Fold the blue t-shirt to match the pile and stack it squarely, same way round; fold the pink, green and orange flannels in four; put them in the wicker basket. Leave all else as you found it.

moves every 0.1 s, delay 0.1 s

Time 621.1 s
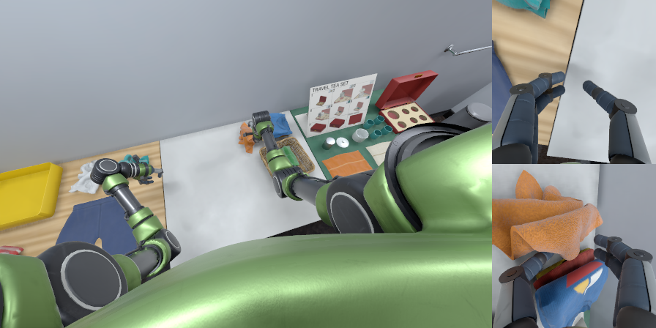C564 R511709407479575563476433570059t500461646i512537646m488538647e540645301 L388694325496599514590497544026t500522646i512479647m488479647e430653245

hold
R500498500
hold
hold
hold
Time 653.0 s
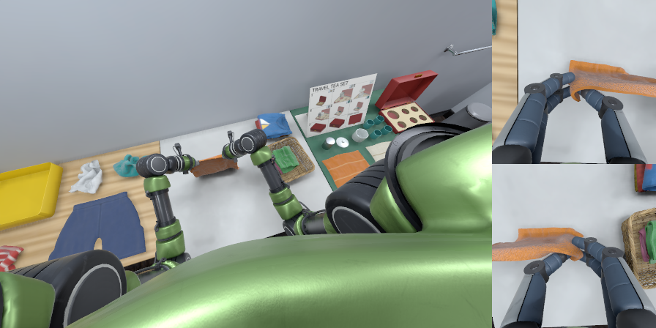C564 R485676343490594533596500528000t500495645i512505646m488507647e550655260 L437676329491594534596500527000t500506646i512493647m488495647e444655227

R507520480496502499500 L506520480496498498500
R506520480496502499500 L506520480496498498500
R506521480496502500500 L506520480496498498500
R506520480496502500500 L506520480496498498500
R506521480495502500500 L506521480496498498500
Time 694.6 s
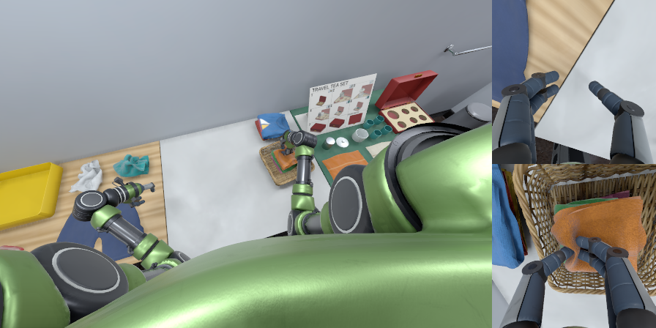C564 R554703370496599510540510409001t500493645i512511646m488511646e550655263 L388685301495598520573490568045t500531646i512470647m488470647e446655229

R500500500t500486500i500510500m500510500
Rt500484501i500513501m500512501
Rt500485502i500513501m500513502
Rt500493501i500510501m500506501
Rt500499500m500502500
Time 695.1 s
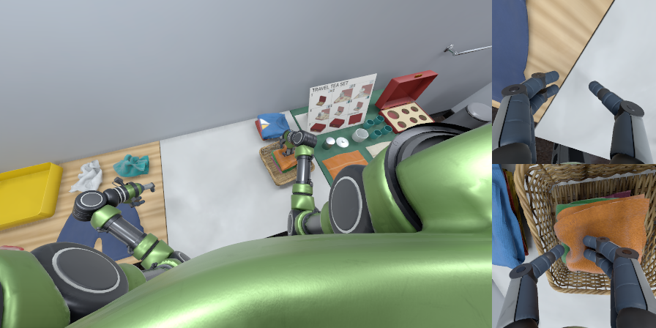C564 R554703370496599510540510409032t500475646i512524647m488524647e550655263 L388685300495598520573490568045t500531646i512470647m488470647e446655229

Ri500504500m500499500
R500500500i500502500
R499500501i500501500
Ri500499500
R499500502
Ri500498500
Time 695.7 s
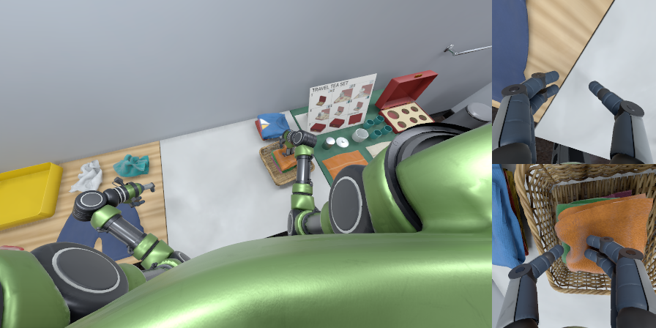C564 R553703371496599510540510409032t500476645i512526647m488523647e551655264 L388685300495598520573490568045t500531646i512470647m488470647e446655229

R499499502i500498500
Ri500498500
R499499501i500498500
R499497501i500498500
R499494501499500500500i500498500
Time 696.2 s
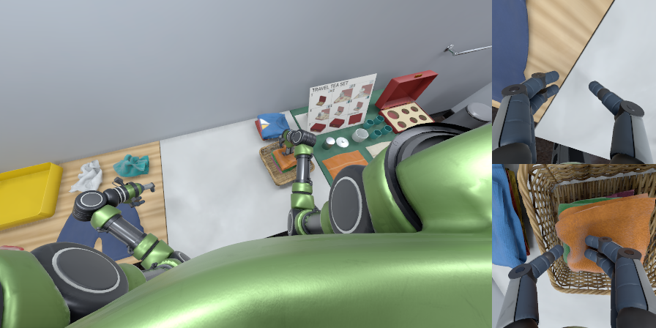C564 R553703371496599510540510409031t500476645i512524647m488523647e551655265 L388685300495598520573490568045t500531646i512470647m488470647e446655229

R499490502i500498500
R499486502498500499500
R499483501
R500481501498500499500i500501500
R500481500498500499500i500501500
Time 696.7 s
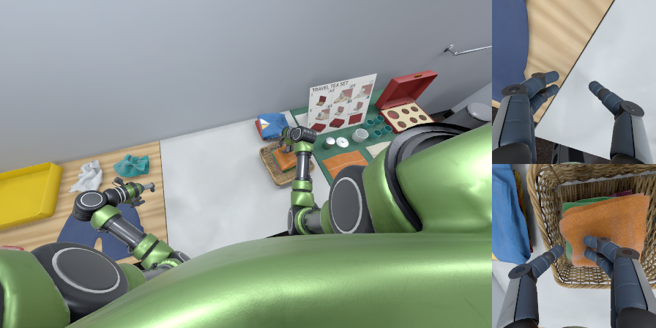C564 R552699372497600508540508409030t500476645i512522647m488523647e551655267 L388685300495598520573490568045t500531646i512470647m488470647e446655229

R500481501498500499500
R500484500
R500487500
R500492499499500500500
hold
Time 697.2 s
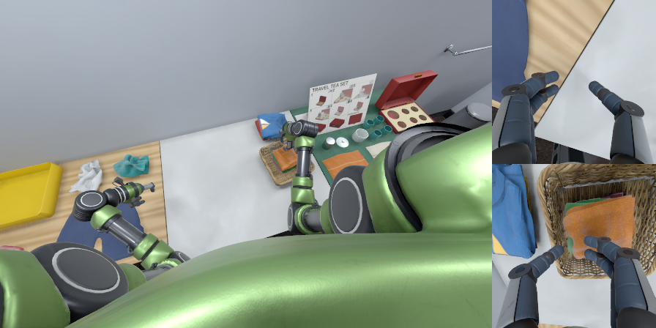C564 R552692373498600505540506409030t500476645i512523647m488523647e551655270 L388685300495598520573490568045t500531646i512470647m488470647e446655229

hold
hold
R496494497499499499500t500497500i500503500m500504500
R491488495498498499500t500488500i500512500m500512500
R485481491497496499500t500486500i500514500m500514500
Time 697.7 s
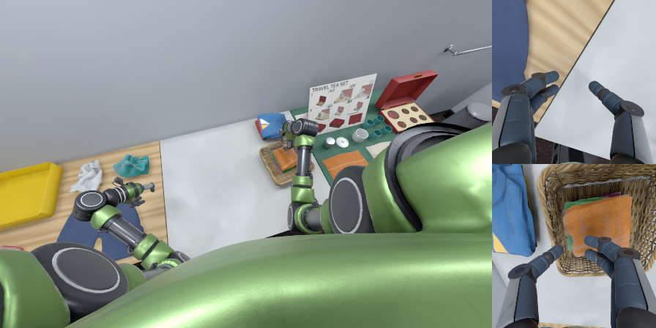C564 R551690372498600504541504409038t500472645i512527647m488527647e551655270 L388685300495598520573490568045t500531646i512470647m488470647e446655229

R480478488497495498500
R474480483497494499500
R470485479498493499500
R468489475499492500500
R466492473499491500500
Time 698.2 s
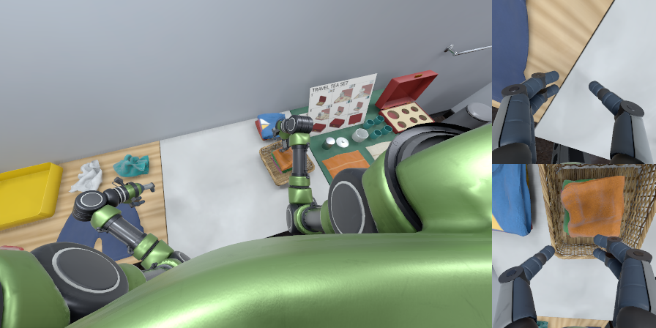C564 R541683365500600500549500413059t500461645i512537647m488537647e550655268 L388685300495598520573490568045t500531646i512470647m488470647e446655229

R465494471500491500500
R464495470500491500500
R465496470500491500500
R465497470499491501500
R465498471499491501500
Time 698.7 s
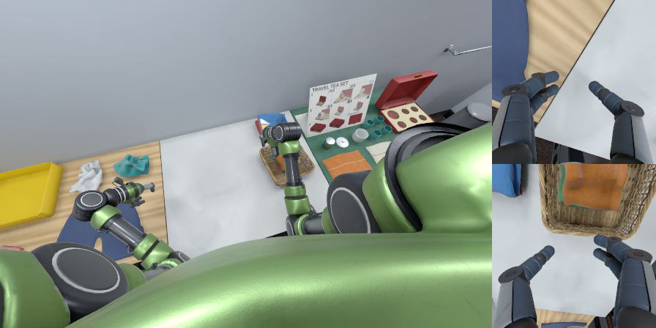C564 R526681354501600501560500420059t500461645i512537647m488537647e550655260 L388685300495598520573490568045t500531646i512470647m488470647e446655229

R465498471499491501500
R465498471500491500500
R466498472500492500500
R467499473500492501500
R469499475500493501500
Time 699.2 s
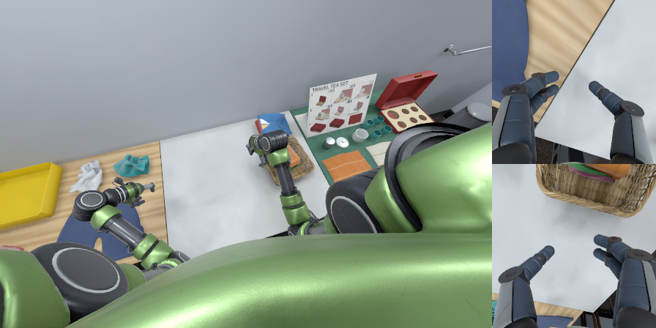C564 R511680342501600500570500428059t500461645i512537647m488537647e552655254 L388685301495598520573490568045t500531646i512470647m488470647e446655229

R474500478500494501500
R480500483500495500500
R489500490
R495499495
hold
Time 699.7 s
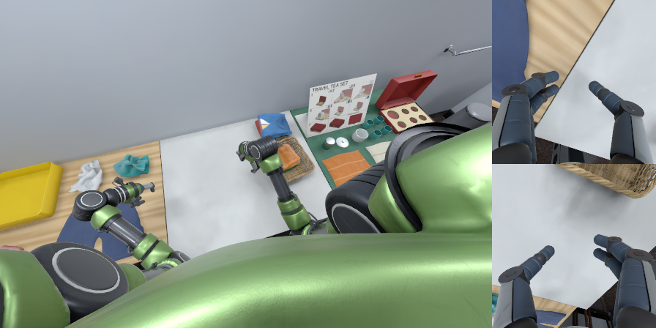C564 R503680336501600500574500433059t500461645i512537647m488537647e554655253 L388685301495598520573490568045t500531646i512470647m488470647e446655229

hold
hold
hold
hold
hold
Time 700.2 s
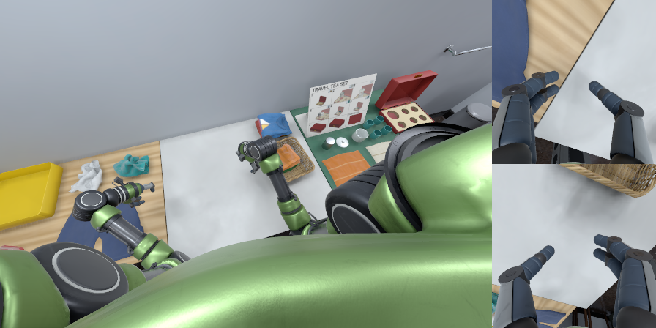C564 R503680336501600500574500433059t500461645i512537647m488537647e554655253 L388685301495598520573490568045t500531646i512470647m488470647e446655229

hold
hold
hold
hold
hold
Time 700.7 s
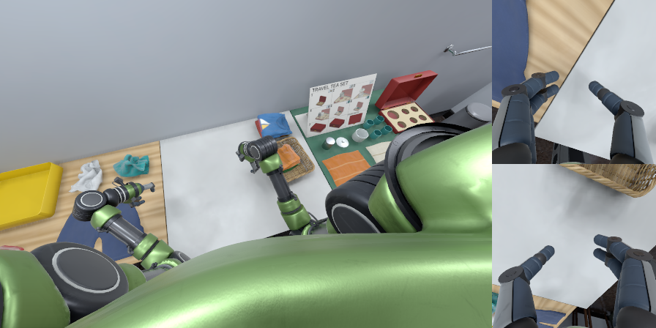C564 R503680336501600500574500433059t500461645i512537647m488537647e554655253 L388685301495598520573490568045t500531646i512470647m488470647e446655229

done
